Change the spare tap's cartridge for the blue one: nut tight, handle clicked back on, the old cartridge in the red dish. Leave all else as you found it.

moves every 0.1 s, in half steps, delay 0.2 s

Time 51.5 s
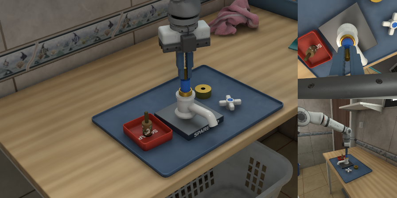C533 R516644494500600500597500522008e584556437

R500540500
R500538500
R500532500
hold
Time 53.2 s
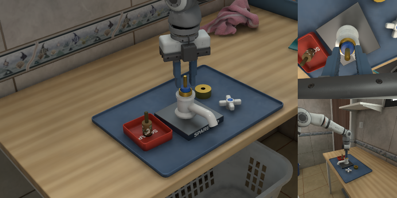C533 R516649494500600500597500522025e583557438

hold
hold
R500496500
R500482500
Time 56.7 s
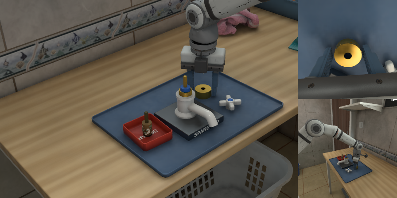C533 R529673521500600500597500476047e582571457

R500498500500500500490
R501490498500500500490
R501474498500498500490
R499448496500490500500
R496418492500478500500
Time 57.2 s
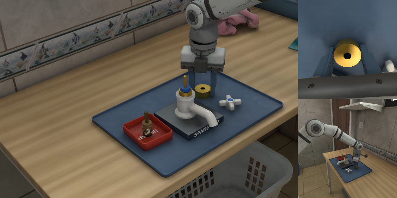C533 R529672521500600500597500476043e582570457

R492400480500466500500
R486394466500456500500
R476404450500450500500
R466416435498448499500
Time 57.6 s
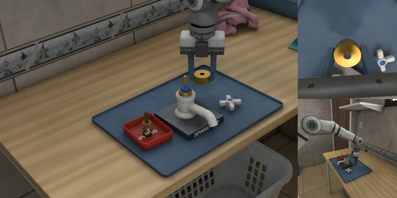C533 R528658519500600500600500490043e585565453

R460436422498450499500
R457458413500456500500
R460480420500466500500
R471496440500478500500
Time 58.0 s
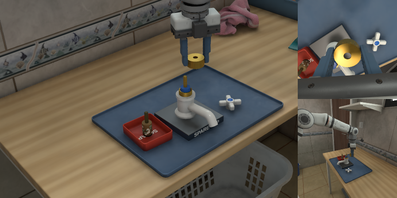C533 R522641507500600500597500525043e586558443

R485506468498490499500
R494506487
R499502497
hold
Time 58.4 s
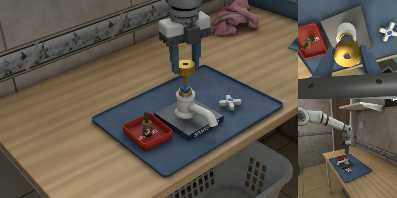C533 R516639494500600500591500542043e585555436

hold
hold
R500510500
R500524500
R500538500
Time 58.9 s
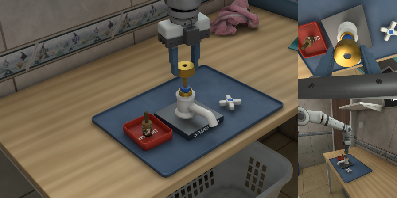C533 R516639494500600500591500542043e585555436

R500542500
R500540500
R500536500
R500528500
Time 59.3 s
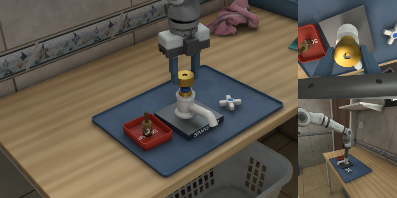C533 R516647494500600500591500542043e584557438

R500520500502504501500
R502510501502526501500
R500502500500552500500
R500502500500582500500
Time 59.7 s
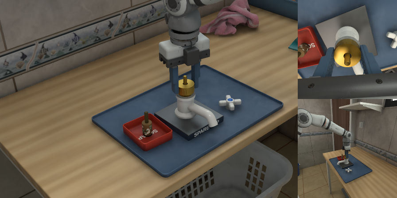C533 R516652494500600500592500539043e582558439

R500504500500602500500
R500504500500612500500
R498504499499614502500
R498504499499616502500
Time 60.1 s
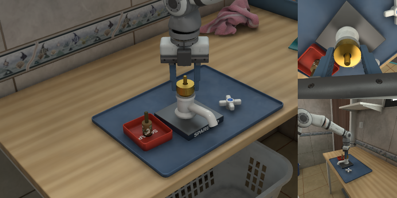C533 R516652494500600500598500482043e582558439

R498502499500616500500
R498502499500616500500
R498502499501614503500
R498502499502614501500
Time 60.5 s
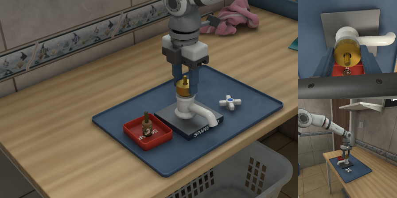C533 R516652494500600500564500423043e582558439

R497502501502616501500
R497502501502616501500
R497502501502616501500
R497502501502614501500
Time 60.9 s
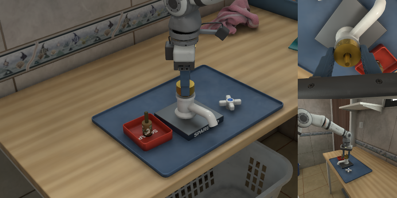C533 R516652494500600500480500402043e582558439

R497502501502614501500
R497502501502614501500
R499502502502616501500
R499502502502616501500
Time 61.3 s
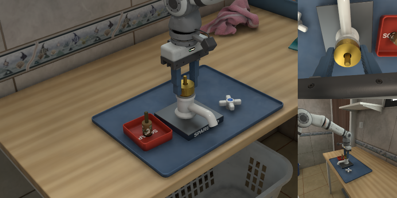C533 R516652494500600500417500445043e582558439

R499502502502616501500
R499502502500614500500
R499502502500614500500
R499502502500616500500
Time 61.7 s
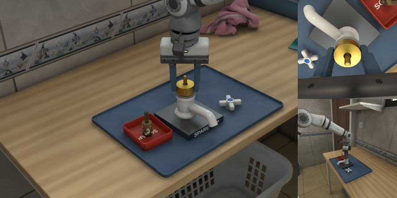C533 R516652494500600500402500521043e582558439

R499502502500612500500
R499502502500598500500
R499502502500576500500
R501502503500546500500
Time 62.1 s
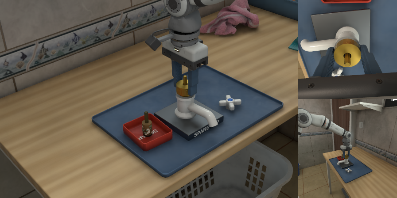C533 R516652494500600500445500583043e582558439

hold
hold
hold
R500500500
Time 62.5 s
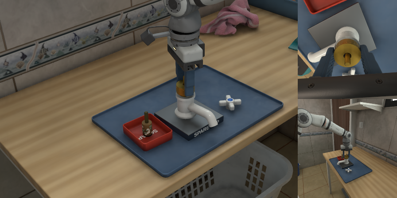C533 R516652494500600500469500595043e582558439

hold
hold
hold
R500500500500500500510
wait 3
R500500500500490500500
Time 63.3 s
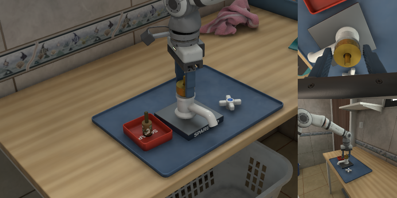C533 R516653494500600500469500595053e582558439

R502500501500466500500
R502502501500438500500
R500500500500412500500
R500500500500394500500
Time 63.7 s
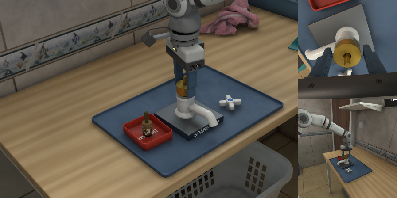C533 R516653494500600500455500589053e582558439

R500498500500388500500
R500500500500386500500
R500498500500386500500
R500500500500386500500
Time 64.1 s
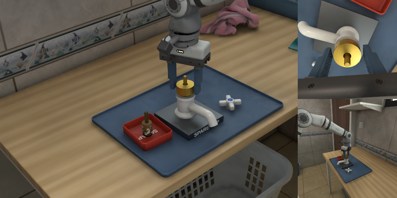C533 R516653494500600500407500537053e582558439

R500498500500388500500
R500500500500386500500
R500500500500386500500
R500500500500386500500
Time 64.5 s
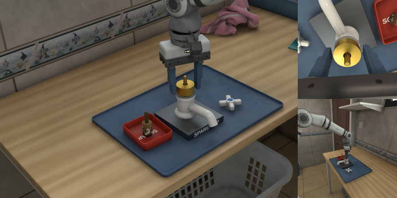C533 R516653494500600500408500460053e582558439

R500498500501388498500
R500498500501386498500
R500500500500386500500
R502500501500386500500
